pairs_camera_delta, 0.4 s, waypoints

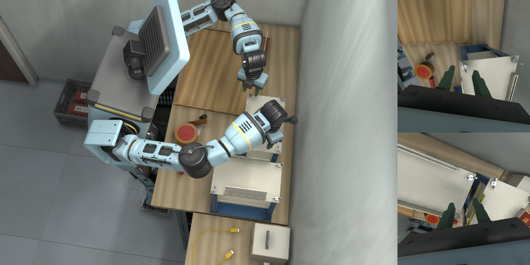R 258 31 1614, 2 46 89, 41 80 -43, 42. L 215 -172 1751, 4 47 88, 88 40 -25, 42. Base. Camera 1778, -2 -46 -89

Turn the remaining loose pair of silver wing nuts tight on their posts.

R: position x=+22 y=+7 z=+3 rotation rx=-0.7 ry=-21.7 rz=-42.5 | L: position x=-1 y=+0 z=+0 rotation rx=-0.2 ry=-0.9 rz=-0.7 | base forward=+0 left=+0 turn_left=+0.0
